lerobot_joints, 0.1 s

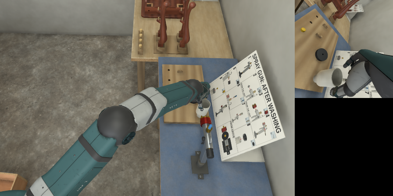R joints 38 56 65 18 -31, 648 -468 943, -8 -33 -94, 97 -24 0, 44, tips 15 6 125, 15 87 125, 6 43 74. Torso joints 650. Base. Camera 38 -293 1831, 55 7 -83, 16 -99 2
{"j1.pos": 38.2, "j2.pos": 55.8, "j3.pos": 65.0, "j4.pos": 18.0, "j5.pos": -30.9, "grip.pos": 46, "thumb_x.pos": 15.4, "thumb_y.pos": 6.4, "thumb_z.pos": 124.6, "index_x.pos": 15.0, "index_y.pos": 86.9, "index_z.pos": 125.2, "middle_x.pos": 5.7, "middle_y.pos": 43.3, "middle_z.pos": 74.1, "t1.pos": 649.8, "forward.pos": 0.0, "left.pos": 0.0, "turn_left.pos": 0.0}

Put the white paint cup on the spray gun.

{"j1.pos": 38.2, "j2.pos": 57.1, "j3.pos": 64.6, "j4.pos": 16.9, "j5.pos": -30.9, "grip.pos": 45, "thumb_x.pos": 15.4, "thumb_y.pos": 7.3, "thumb_z.pos": 124.5, "index_x.pos": 15.0, "index_y.pos": 86.8, "index_z.pos": 125.9, "middle_x.pos": 5.7, "middle_y.pos": 43.3, "middle_z.pos": 74.2, "t1.pos": 649.7, "forward.pos": 0.0, "left.pos": 0.0, "turn_left.pos": 0.0}
